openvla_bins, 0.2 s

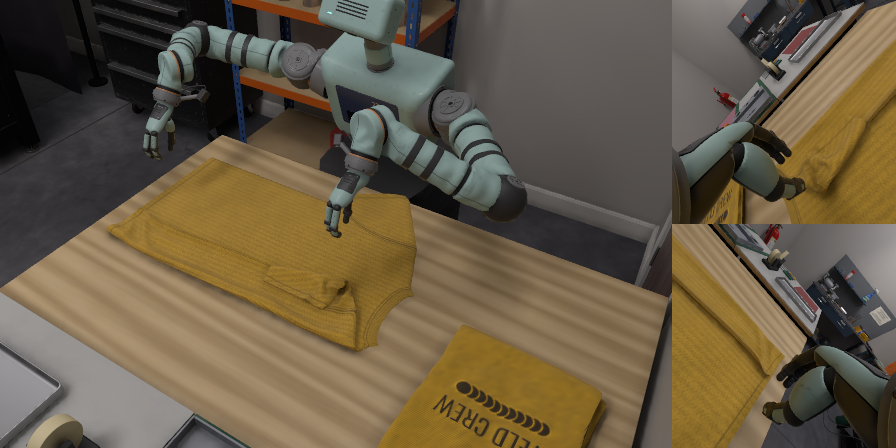R -415 -175 1428, -1 76 65, -51 55 -66, 30, tips 13 18 104, 17 61 105, 3 61 105. L 9 1 1176, -1 76 65, 51 -55 66, 30, tips 12 -18 105, 18 -61 105, 3 -61 105. Base. Camera 923, 1 -76 -65

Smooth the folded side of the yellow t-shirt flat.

128 128 128 128 128 128 97 128 128 128 128 128 128 128 128 128 124 131 125 128 128 128 95 128 128 128 128 128 128 128 128 128 122 128 128
